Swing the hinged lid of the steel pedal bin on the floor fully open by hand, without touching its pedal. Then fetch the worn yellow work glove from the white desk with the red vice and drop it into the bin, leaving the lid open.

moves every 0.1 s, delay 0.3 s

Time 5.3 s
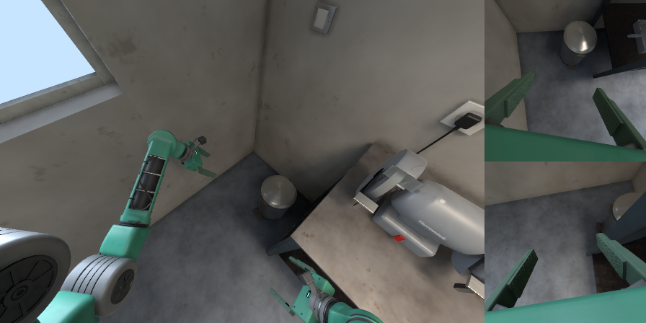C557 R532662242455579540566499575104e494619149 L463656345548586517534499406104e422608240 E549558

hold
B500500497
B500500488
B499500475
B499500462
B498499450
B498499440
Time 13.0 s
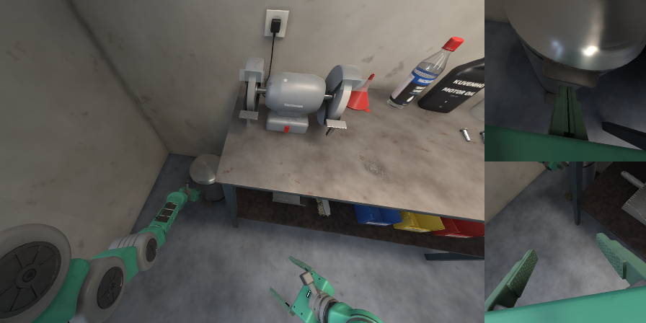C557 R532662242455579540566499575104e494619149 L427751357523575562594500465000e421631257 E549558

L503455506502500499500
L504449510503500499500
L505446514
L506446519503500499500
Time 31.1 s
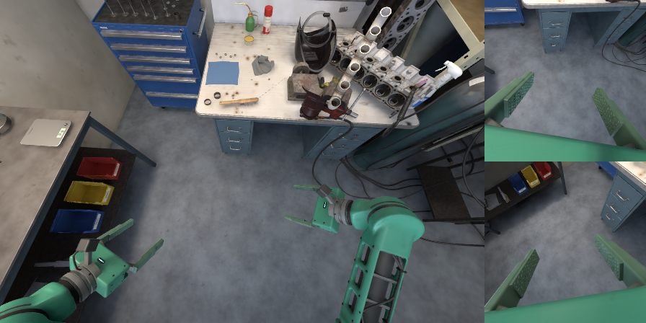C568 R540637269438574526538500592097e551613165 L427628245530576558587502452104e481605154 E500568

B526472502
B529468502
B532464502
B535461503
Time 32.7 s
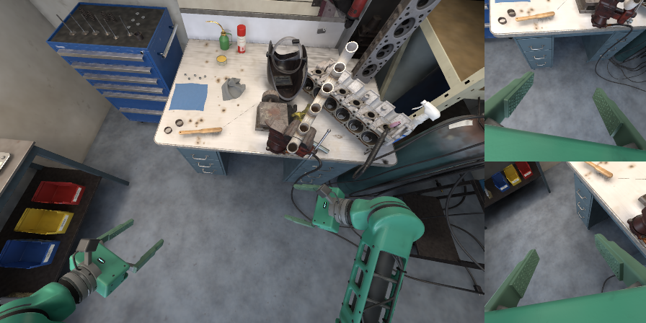C568 R540637269438574526538500592097e548613162 L427628245530576558587502452104e479605152 E500568

B550445504
B548447504
B547449504
B545451503
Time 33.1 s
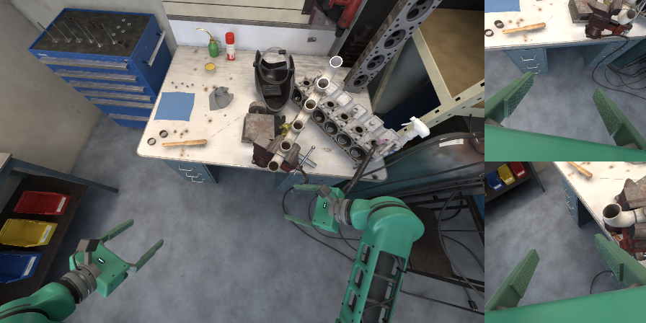C568 R540637269438574526538500592097e548613162 L427628245531576558587502452104e479605152 E500568

B543453503
B541456503
B537459502
B534462502
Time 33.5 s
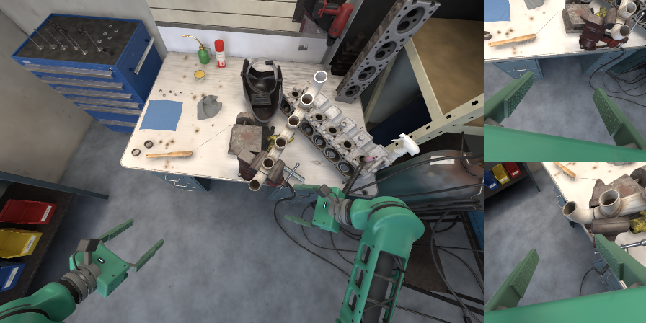C568 R540637269438574526538500592097e549613163 L427628245530576558587502452104e479605152 E500568

B531466502
B528470502
B524473502
B521477502
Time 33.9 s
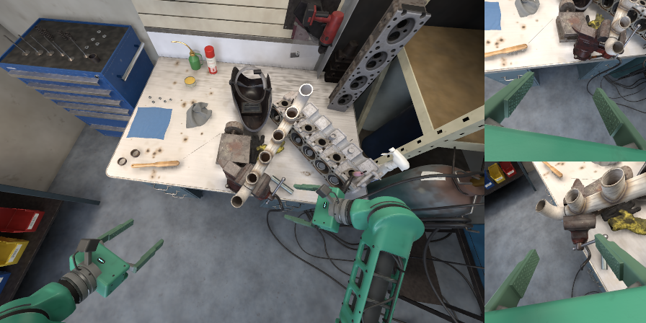C568 R540637269438574526538500592097e549613163 L427629245531576558587502452104e480605153 E500568

B517482501
B513486501
B508491500
B504495500
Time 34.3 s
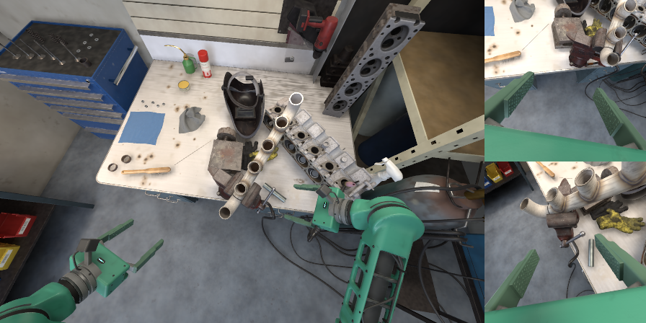C568 R540637269438574526538500592097e550613164 L427629245531576558587502452104e480605154 E500568

hold
hold
R501502501
R508513509500503500500
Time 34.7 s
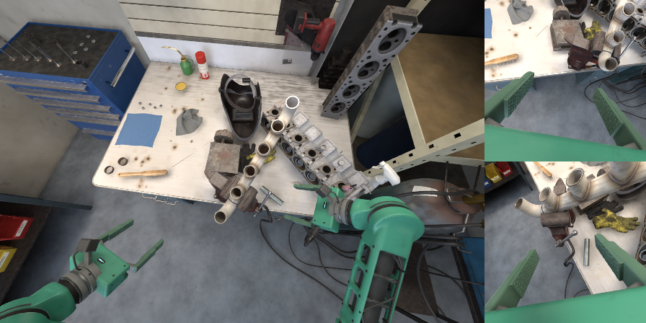C568 R540637269438574526538500592097e551613165 L427628245530576558587502452104e482605155 E500568

R516527519500505500500
R522538527499507499500
R525544532499508499500
R526547534500510499500
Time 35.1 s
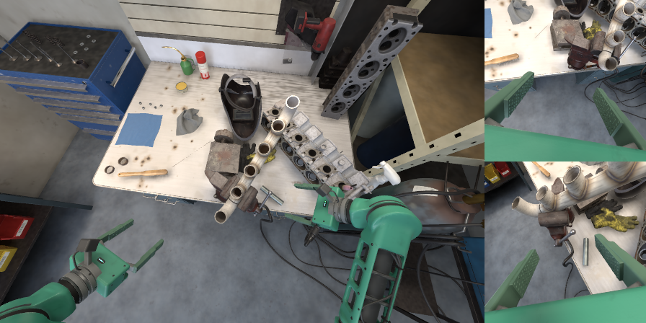C568 R542640271439574527540500592097e551613166 L427628245531576558587502452104e482605155 E500568

R525548533500510499500
R518549533501511499500
R510549534501512500500
R497547531502513501500
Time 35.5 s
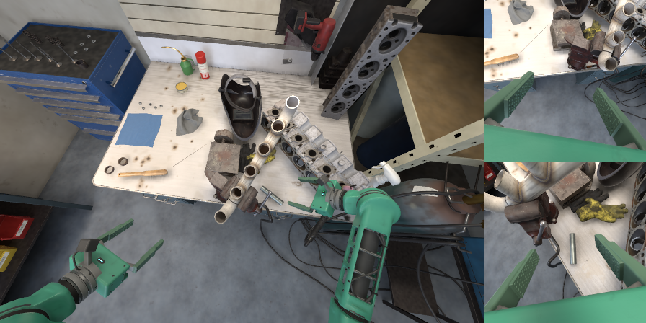C568 R551657283442575533550501587097e553618173 L427628245531576558587502452104e482605155 E500568

R488543528503513502500
R478538523504512503500
R471534521505512503500
R466532519505512503500
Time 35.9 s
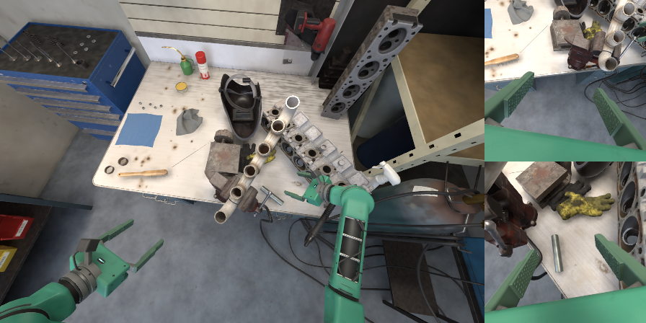C568 R553675295447574542562500578097e556622180 L427628245530576558587502452104e482605155 E500568

R465531518505512504500
R464530518505511504500
R465529518505511504500
R467526516504510504500
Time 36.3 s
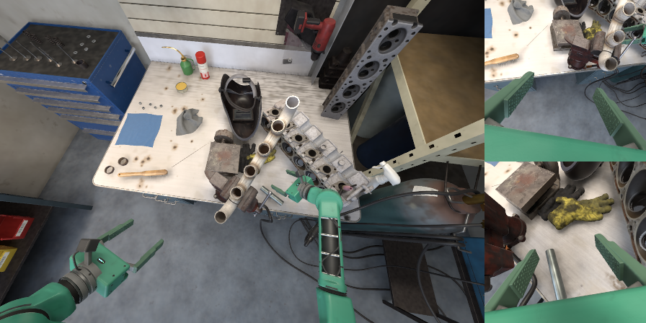C568 R542688303451569554574499568097e556624179 L427628245530576558587502452104e482605155 E500568

R473522512503509503500
R483513507502506502500
hold
hold
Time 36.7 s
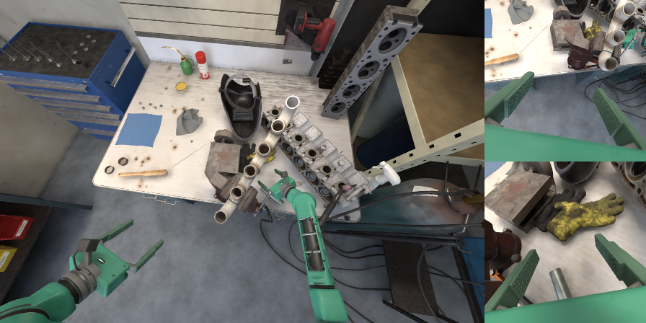C568 R530699310456563564582500557097e558626181 L427628245530576558587502452104e482605155 E500568

R500500500
hold
R497504504
R494511510
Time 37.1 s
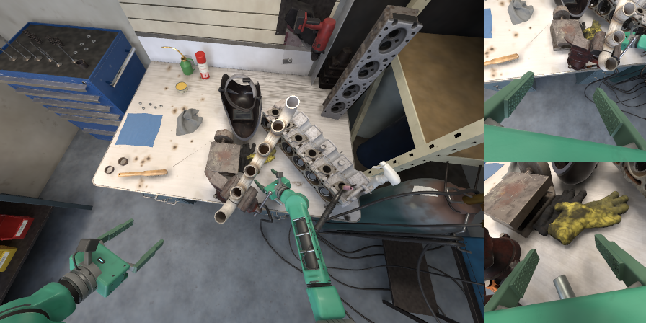C568 R527701311458562566584500554097e558626182 L427628245531576558587502452104e482605155 E500568

R490518516
R488521518
R489520517
R490518516
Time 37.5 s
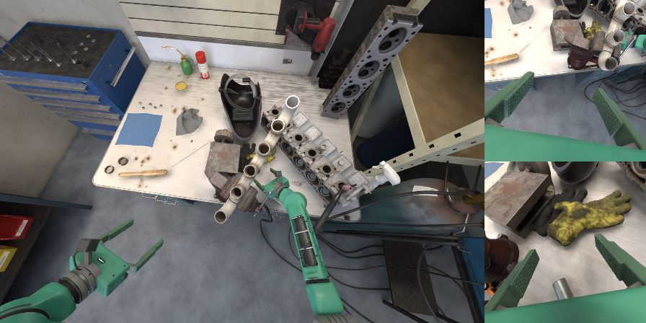C568 R525704314458562566584500554097e558627184 L427628245531576558587502452104e482605155 E500568

R490516515
R491515514
R491514514
R491513514
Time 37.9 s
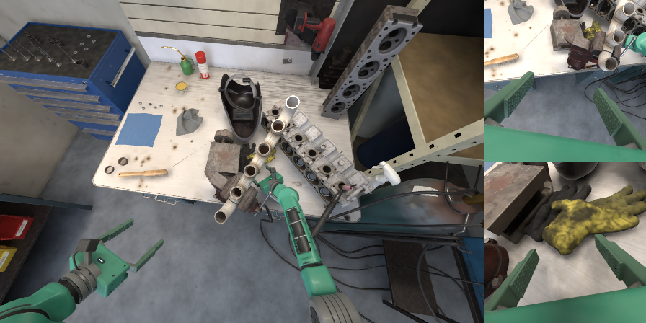C568 R521712320458562566584500554097e557628194 L427628245530576558587502452104e482605155 E500568

R493510512500500500484
R496507506
R498504502500500500469
R498503501
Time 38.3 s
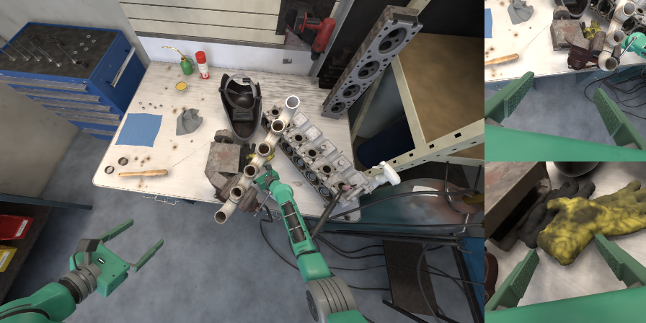C568 R517717326458562566584500554097e555627204 L427628245530576558587502452104e482605155 E500568

R498502502500499500460
R498502502499499500462
R498502501499500500460
R497502501500500500490
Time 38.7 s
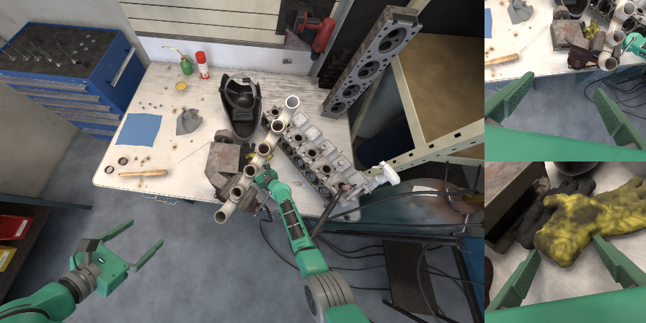C568 R517718327458562567585500553086e555627207 L427628245531576558587502452104e482605155 E500568

R497502502500500500490
R497502502500499500490
R498501503500499500490
R498502502500500500490
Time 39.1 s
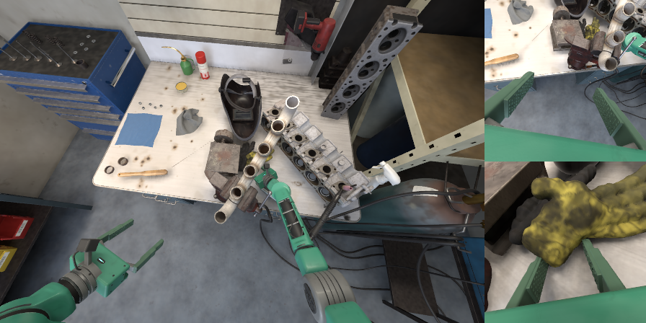C568 R516719328458562566584500554051e554627208 L427628245531576558587502452104e482605155 E500568

R499503502500500500490
R498502503500500500490
R499502503500500500490
R499501502500500500490
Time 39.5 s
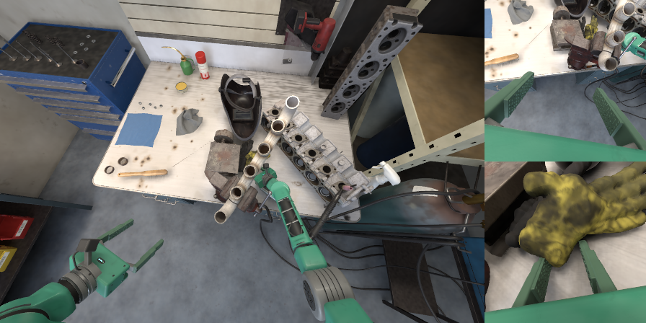C568 R515720328458562566584500554041e554626210 L427628245531576558587502452104e482605155 E500568

R499501501500500500490
R500501501500500500490
R500501500500500500490
R500500500500500500490
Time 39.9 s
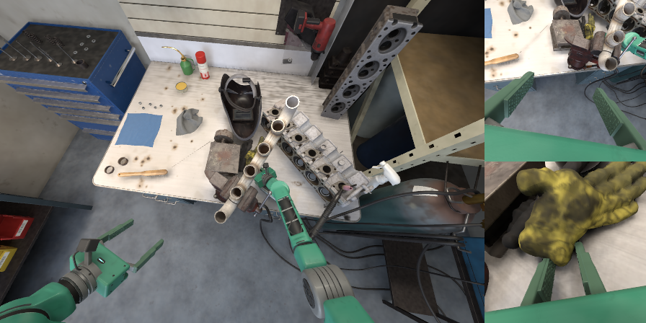C568 R515720329457562566584500554029e554626211 L427628245531576558587502452104e482605155 E500568

R499500500500500500490
hold
R500500500
hold
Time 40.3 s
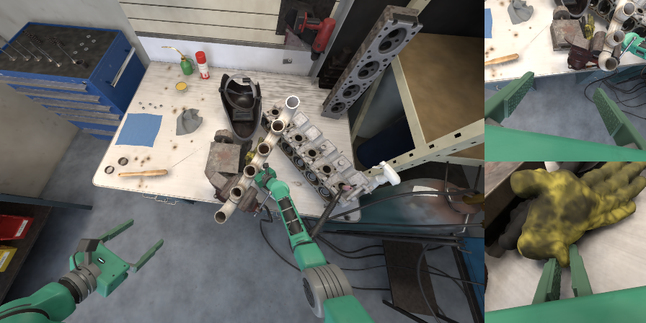C568 R515720329458562566584500554014e554626211 L427628245531576558587502452104e482605155 E500568

R500500500500500500497
R501497498
R505489491
R510481485
R513478480
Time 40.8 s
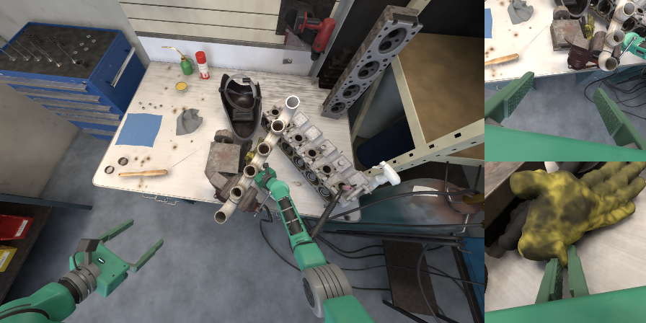C568 R515720329458562566584500554009e554626211 L427628245531576558587502452104e482605155 E500568

R515476481499499499500
R520476483497496498500
R525477484495493496500
R533478485493489494500
